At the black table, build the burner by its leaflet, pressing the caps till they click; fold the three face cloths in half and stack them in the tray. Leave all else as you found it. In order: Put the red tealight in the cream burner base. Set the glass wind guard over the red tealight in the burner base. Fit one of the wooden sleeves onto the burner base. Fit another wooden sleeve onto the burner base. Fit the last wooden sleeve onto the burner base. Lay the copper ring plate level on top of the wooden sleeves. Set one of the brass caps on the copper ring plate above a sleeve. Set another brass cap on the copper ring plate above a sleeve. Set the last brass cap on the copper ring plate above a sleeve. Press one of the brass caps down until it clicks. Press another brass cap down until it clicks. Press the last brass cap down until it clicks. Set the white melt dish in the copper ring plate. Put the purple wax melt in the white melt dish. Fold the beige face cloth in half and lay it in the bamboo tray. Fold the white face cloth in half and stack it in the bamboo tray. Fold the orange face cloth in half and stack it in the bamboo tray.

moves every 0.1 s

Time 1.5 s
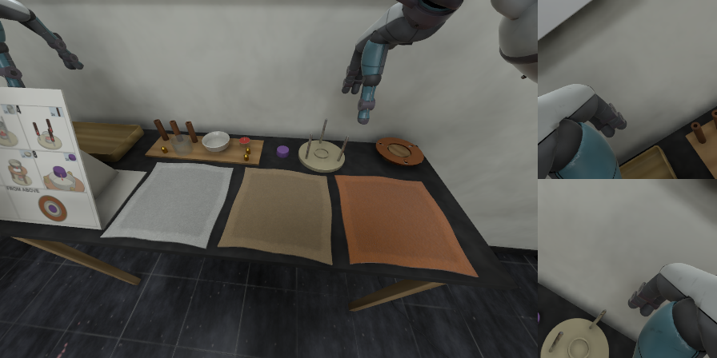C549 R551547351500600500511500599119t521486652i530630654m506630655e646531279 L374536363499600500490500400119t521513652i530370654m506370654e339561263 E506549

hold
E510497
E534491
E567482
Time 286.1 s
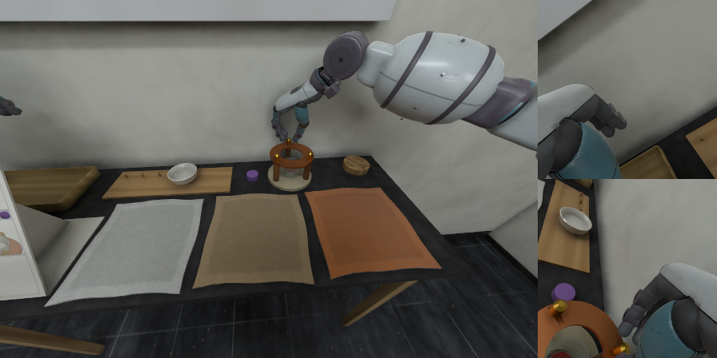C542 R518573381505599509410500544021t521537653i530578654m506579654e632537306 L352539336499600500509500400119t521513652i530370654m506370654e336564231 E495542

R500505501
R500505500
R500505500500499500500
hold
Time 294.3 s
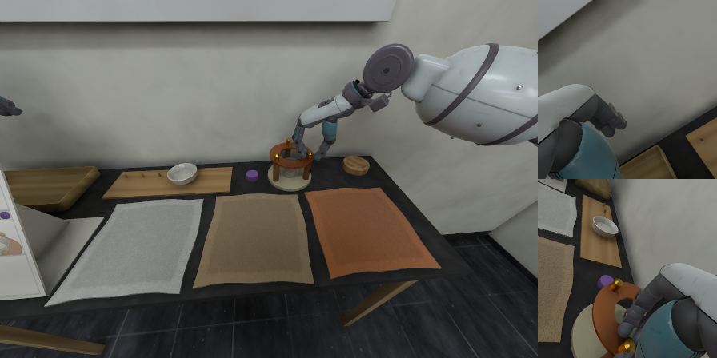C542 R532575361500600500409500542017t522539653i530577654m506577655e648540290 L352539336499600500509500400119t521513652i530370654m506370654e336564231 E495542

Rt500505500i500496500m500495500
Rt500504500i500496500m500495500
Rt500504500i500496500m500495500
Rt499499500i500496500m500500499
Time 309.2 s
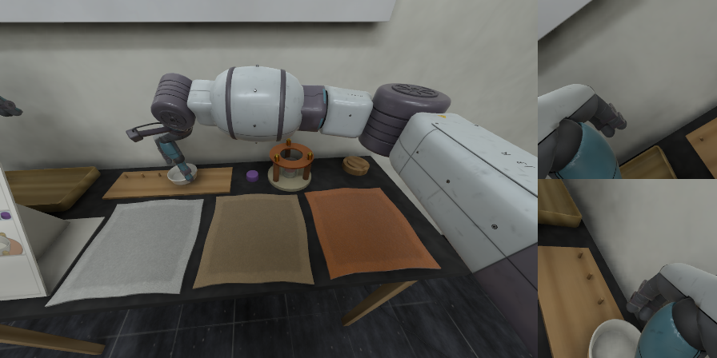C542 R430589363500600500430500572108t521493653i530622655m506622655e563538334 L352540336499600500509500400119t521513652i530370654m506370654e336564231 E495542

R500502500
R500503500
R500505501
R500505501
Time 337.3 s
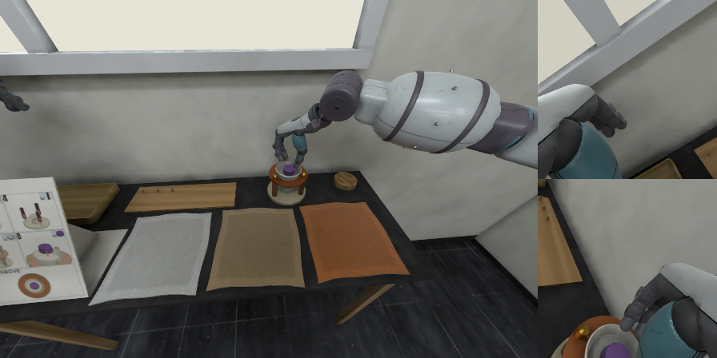C542 R518591374501600500430500572039t522528653i530587655m506588654e638543303 L351539342500600500509500400119t521513652i530370654m506370654e336564236 E495542

Re500486497 L501476501e501478500
Re499487497 L501477500e501478501
Re499487497 L500476500e501478501
Re499487497 L500477500e501478501
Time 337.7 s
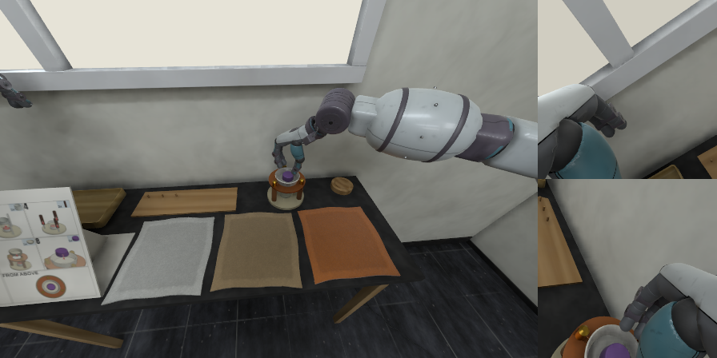C542 R518600376500600500430500572039t522528653i530587655m506588654e637546304 L351538344500600501509501400119t521513652i530370654m506370654e336564239 E495542

R500501500e499486497 L500478500e501479501
Re499486497 L500481500e501481499
Re498487497 L500482500e501481498
Re498486497 L500480500e502480498
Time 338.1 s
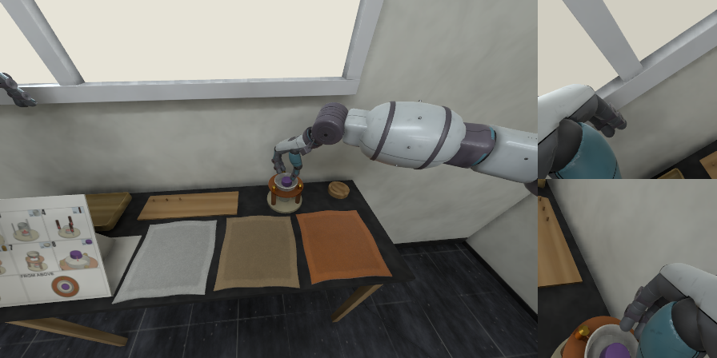C542 R518610379501600500430501572039t522528653i530587655m506588654e636550306 L351538347500600501509501400119t521513652i530370654m506370654e336564242 E495542

Re497484496 L500479499e502478498
Re497482496 L500480499e502477496
Re496482496 L500482500e502478495
R500500500e496482496 L500484501e502478495
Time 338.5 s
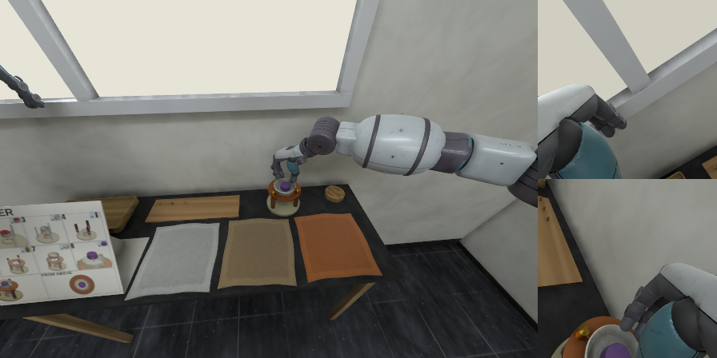C542 R517621384501600500430500572039t522528653i530587655m506588654e634554310 L350541352500600501509501400119t521513652i530370654m506370654e337566246 E495542

Re496483496 L500485500e502480495
Re496486496 L500486500e502483496
Re496488496 L500488500e503486498
R500499500e497490497 L500490500e502489499
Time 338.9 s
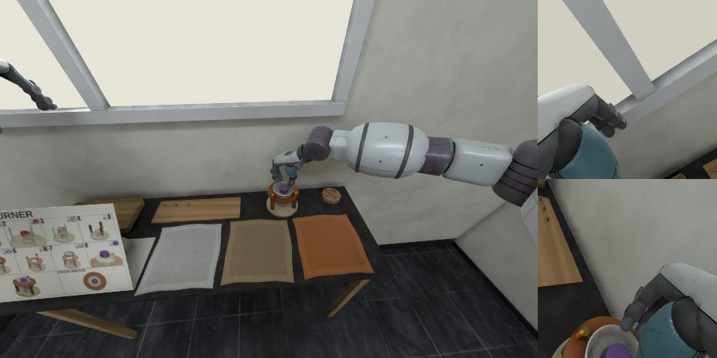C542 R517630389501600500430501572039t522528653i530587655m506588654e632556314 L350544358500600501509501400119t521513652i530370654m506370654e337567250 E495542

R500498500e498491497 L500491500e502490499
Re498493497 L500493501e502492500
R499496501 L500493501500500500500e502493500
R500498500
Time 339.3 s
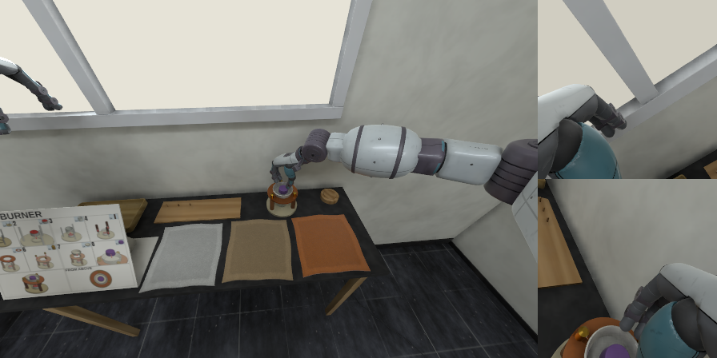C542 R516633392500600500430500572039t522528653i530587655m506588654e630556315 L349546361500600500509500400119t521513652i530370654m506370654e338567252 E495542

hold
L500499500
R500497501 L500498500500500500500
hold
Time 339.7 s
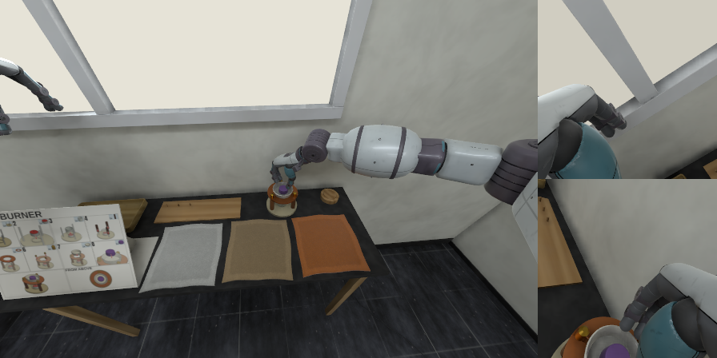C542 R517633392501600500430500572039t522528653i530587655m506588654e630556315 L349546361500600500509500400119t521513652i530370654m506370654e338567252 E495542

hold
R500499497500501500500t500499500i500502500m500502500 L507502499t500499500i500501500m500501500
R500498493500502501500t500495500i500506500m500505500 L515507498500501500500t500496501i500504501m500505500
R500498488500503501500m500505500 L525512497500502500500t500492501i500507501m500508500
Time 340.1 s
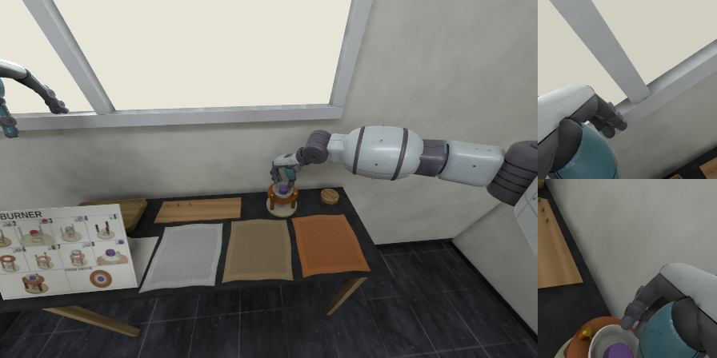C542 R517633390500600500432500573045t521525653i530591655m506591654e631557314 L354549360500600500508500400118t522511653i530373654m506373654e338568252 E495542

R501497485500504500500 L531515496t500490501i500509501m500510500
R502497484500505500500 L534516495500502500500t500490500i500510500m500511500
R501497484500504500500e506498494 L534517496500502500500t500490500i500510500m500511500
R500497484500504500500e505497495 L534517496500502500500t500490500i500510500m500511500
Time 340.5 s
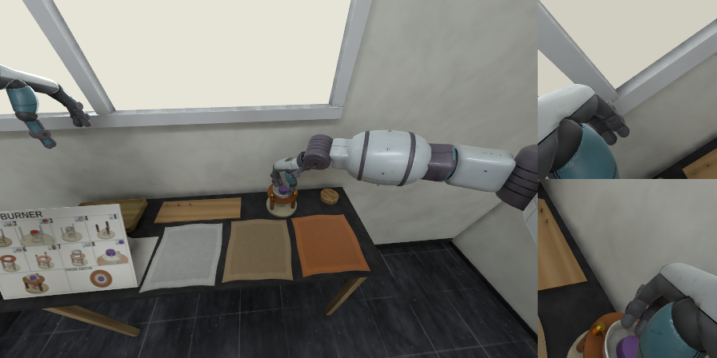C542 R517633383500600500437500577050t521523653i530593655m506593654e634557312 L369556359499600500505500400091t522497653i530387655m506387654e338573251 E495542

R500497485500504500500 L534517496500502499500t500489500i500510500m500511500
R501499484500504500500 L534519496500502499500t500489500i500510500m500511500
R501498484500504500500 L534518497500502500500t500489500i500510500m500511500
R501498483500505500500 L534517497500502500500t500490500i500511500m500510500
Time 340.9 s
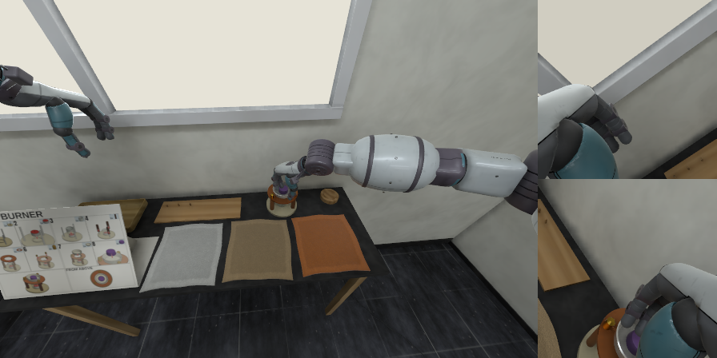C542 R517632376500600500442500581050t521523653i530593655m506593654e636558310 L383565357499600500502500400064t522484653i530400655m506401655e340578251 E495542

R501498484500505500500 L535517496500502499500t500492500i500504500m500505500
R501498484500504500500 L534518496500502499500t500498500i500504500m500504500
R500498484500504500500 L534517496500502500500t500498500i500503500
R500498484500504500500 L534518496499502500500m500501500
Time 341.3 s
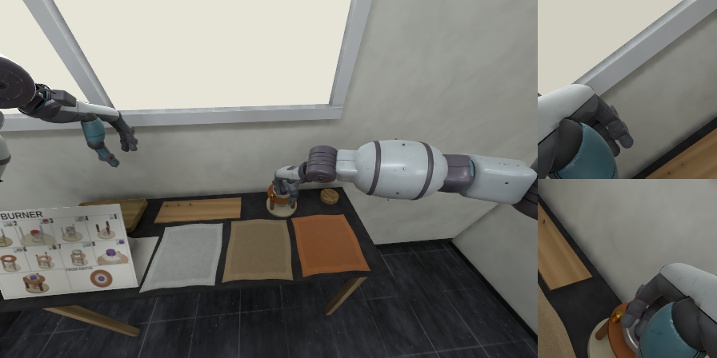C542 R517631369499600501448499585050t521523653i530593655m506593654e639559307 L398572355499600500500500400053t522479653i530406655m506406654e343583253 E495542

R501499484500504499500e502498498 L534518497499502500500t500492499i500507499m500503499
R500500484500504500500 L534519497500502499500t500499500i500501500m500501500
R500501485500504500500 L533519496500502499500i500499500
R500502486500504500500 L531521495500502500500
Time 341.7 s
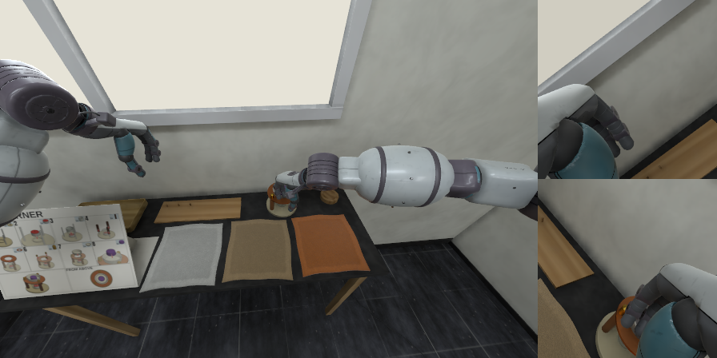C542 R517631363499600501452499588050t521523653i530593655m506593654e640560306 L411580354500600500497500400049t522476653i530408655m506407654e347589257 E495542

R500503486500504500500 L530521495500502500500t500501500m500499500
R500504486500504500500 L529523495500502500500
R499505486500504500500 L528525495500502500500
R499506487500504500500 L527527494
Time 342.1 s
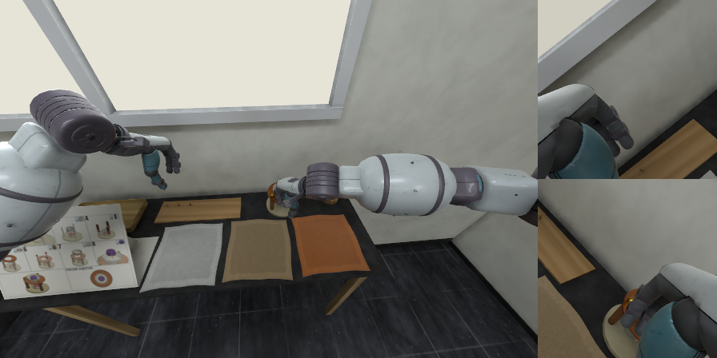C542 R517633357499600501458499591050t521523653i530593655m506593654e640562305 L424590352499600500494500400050t522477653i530407655m506406654e351595259 E495542

R498507488500504500500 L525528493501502500500
R498507488500504500500 L524529493
R498509487500504500500e497504502 L523530493500502499500
R499510489500504499500 L523530493500502499500
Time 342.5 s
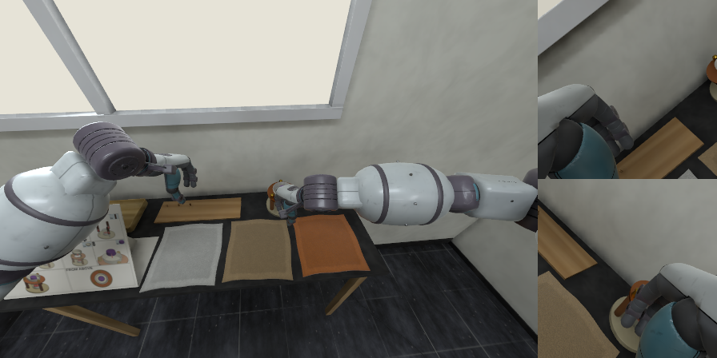C542 R517637351499600501465499594050t521523653i530593655m506593654e640565305 L436604348500600501491501400050t522477653i530407655m506406654e354603258 E495542

R498510490500504500500 L522530493500502500500
R497512489500504500500 L522531493
R497512489500504500500 L523531493500502500500
R498513490500504500500 L523531493501502500500
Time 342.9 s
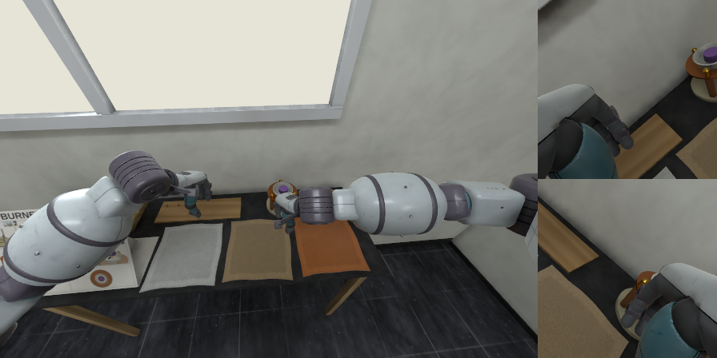C542 R516642347499600501470498596050t521523653i530593655m506593654e638569305 L446618345500600501488501401051t522477653i530407655m506406654e359610256 E495542

R498512490500504500500 L522531492501502500500
R498513489500504500500 L522531492
R497512490501503500500 L523531493500502500500
R497513490500503500500 L523531493
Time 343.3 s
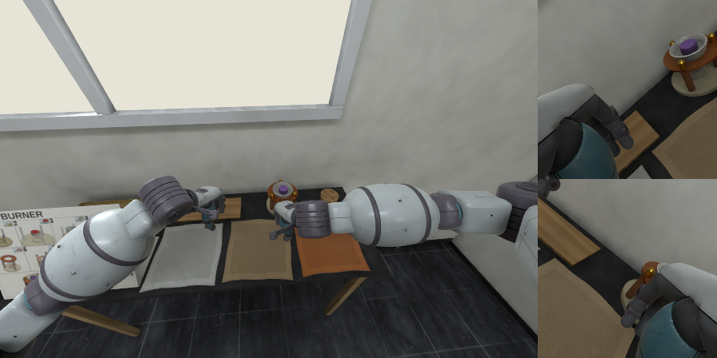C542 R515647342499600502476498597050t521523653i530593655m506593654e636574305 L456631342500600501486501401051t522477653i530407655m506406654e364618253 E495542

R498513492500503500500 L522531493500502500500
R499514494500502499500e495507502 L522531493501502500500
R499515496500502500500e496506501 L522531493
R499515498 L518532494500501500500
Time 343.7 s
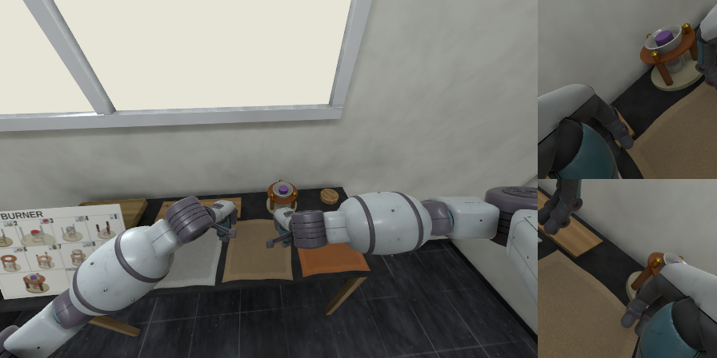C542 R514654340499600502479498598050t521523653i530593655m506593654e634578306 L465645339500600502484502401051t522477653i530407655m506406654e370626251 E495542

R500516498 L513534496
R500514499 L507532497500501500500
R499511500 L502527499
R499508500 L499520500
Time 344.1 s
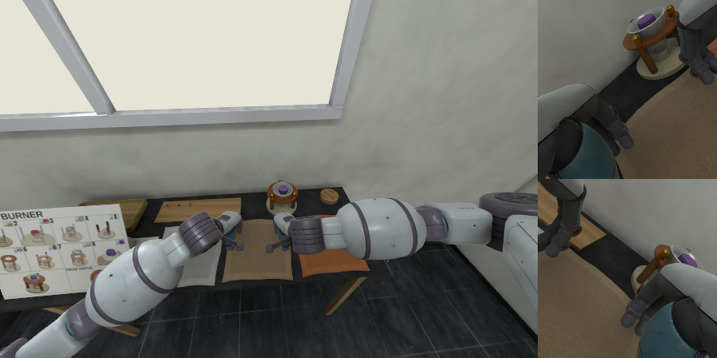C542 R514659339499600502479498598050t521523653i530593655m506593654e633582305 L467658339499600501483501401051t522477653i530407655m506406654e373631246 E495542

R500506500 L499514500
L500507500
hold
R500500500 L500500500
hold
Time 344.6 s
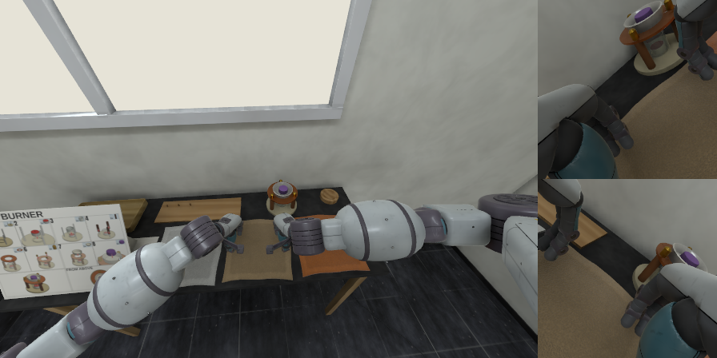C542 R514660340499600502479498598050t521523653i530593655m506593654e633582305 L467660339500600502483501402051t522477653i530407655m506406654e373631244 E495542

L500500500e496497502
Le489488509
Le483479515
L501499501e482475517
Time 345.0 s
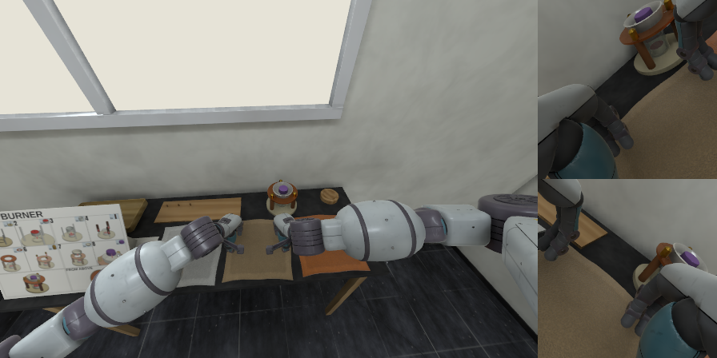C542 R514660339499600502479498598050t521523653i530593655m506593654e633583305 L468660338499600502483502402051t522477653i530407655m506406654e369627247 E495542

Le482474518
Le484475517
Le485475516
Le486474517
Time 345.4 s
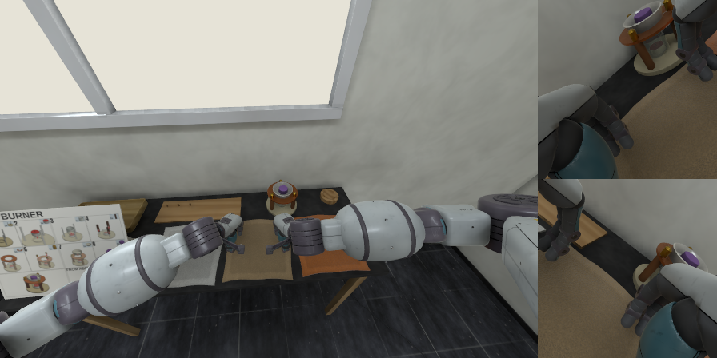C542 R514661339499600502479498598050t521523653i530593655m506593654e633582305 L468661338499600502483502401051t522477653i530407655m506406654e363616255 E495542

Le488475517
Le489476516
L500498501e491475516
Le492475516
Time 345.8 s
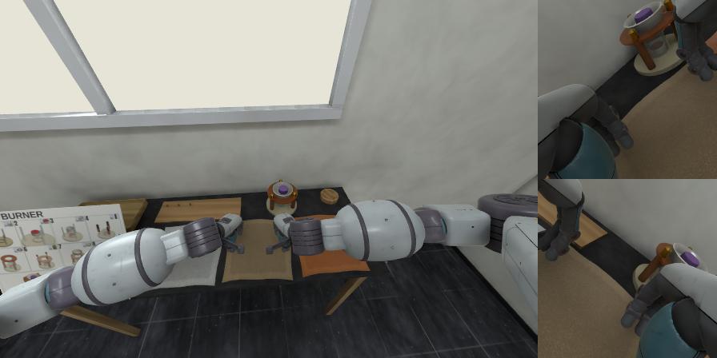C542 R514661340499600502479498598050t521523653i530593655m506593654e633582305 L468661338499600502483501401051t522477653i530407655m506406654e358605262 E495542

Le493475516
L500501500500501500500e494476516
Le495476516
L501499500e496476516
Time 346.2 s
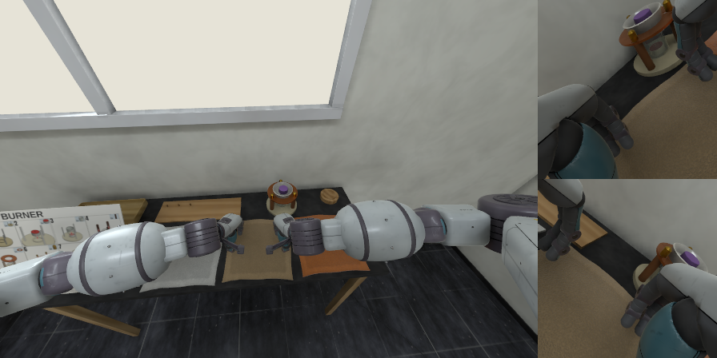C542 R514661339499600502479498598050t521523653i530593655m506593654e633583305 L468661338499600502482502402051t522477653i530407655m506406654e356595269 E495542

Le497476516
Le498476515
Le499476515
Le500475516
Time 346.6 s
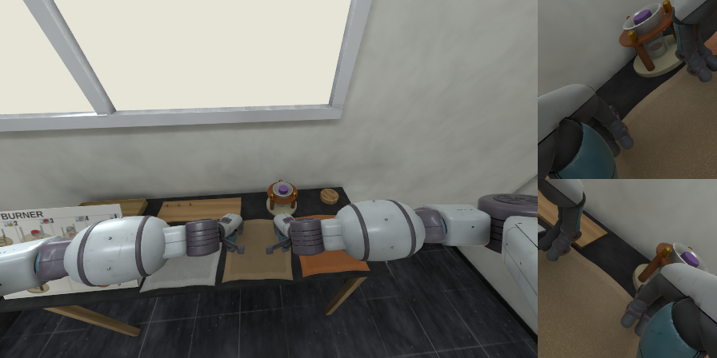C542 R514661340499600502479498598050t521523653i530593655m506593654e633582305 L468661339500600502482502402051t522477653i530407655m506406654e355585276 E495542

L500500500500500500500e501476516
Le501476516
Le503475516
Le504475516
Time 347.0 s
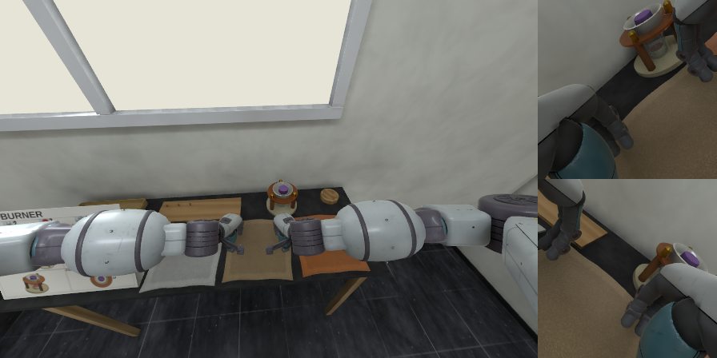C542 R514660339499600502479498598050t521523653i530593655m506593654e633583305 L467660338500600502483502402051t522477653i530407655m506406654e355574283 E495542

L501499501e505474516
Le506475516
Le507474516
Le508473517
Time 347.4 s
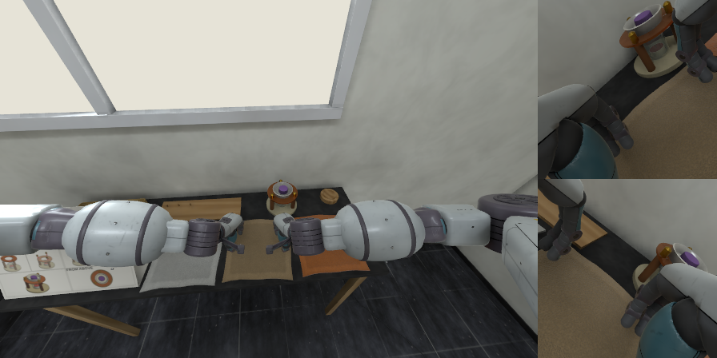C542 R514661340499600502479498598050t521523653i530593655m506593654e633583305 L468661339500600502483502402051t522477653i530407655m506406654e358563290 E495542

L500500500500500500500e509473517
Le510473516
Le512472516
Le514471517
